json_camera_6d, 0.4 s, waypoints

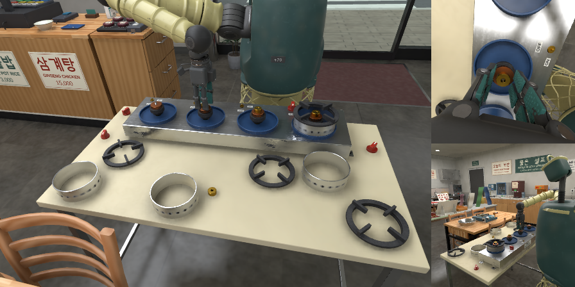R -43 -156 1030, 5 77 63, 33 -61 72, 37. Base. Camera 665, -6 -78 -62
{"arm": {"position": [-0.043, -0.156, 1.030], "rotation": [-0.943, -0.169, 0.288, 0.330, -0.610, 0.720], "gripper": 0.037}, "base": [0.000, 0.000, 0.000]}

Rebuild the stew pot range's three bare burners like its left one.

{"arm": {"position": [-0.043, -0.156, 1.030], "rotation": [-0.911, 0.297, -0.285, -0.408, -0.560, 0.721], "gripper": 0.037}, "base": [0.000, 0.000, 0.000]}
